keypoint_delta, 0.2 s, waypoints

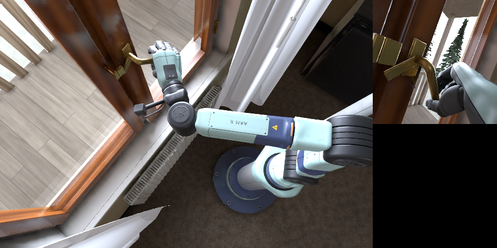R -104 655 397, -39 65 65, 1 -70 71, 17, tips 15 30 125, 21 62 126, 4 62 125, -13 62 122, -28 65 109. Camera 1895, -1 96 28, 100 1 0

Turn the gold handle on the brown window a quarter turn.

R499493499525473542520490513t493514496i500500500m500500500r500500500
